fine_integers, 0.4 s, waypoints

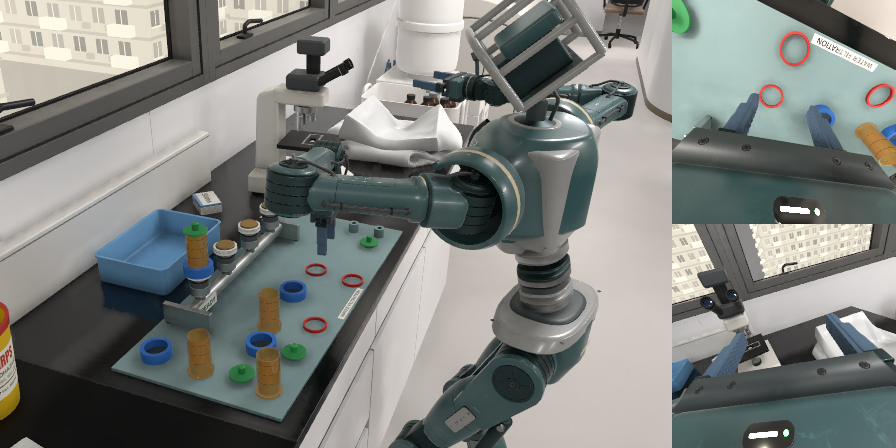R 492 -427 1195, 100 1 -1, 1 -100 1, 110. L 401 164 953, 0 -2 -100, -39 92 -1, 67. Base. Camera -373 1225 1662, 51 -73 -45, -81 -59 3
49217,-42726,119526,22297,159,22126,11000,40116,16395,95299,6309,-30751,245,6715,0,0,0

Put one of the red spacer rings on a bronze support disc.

49232,-42743,119505,22300,156,22118,11000,34121,13946,90855,6286,-30664,162,6715,-3,-4,0
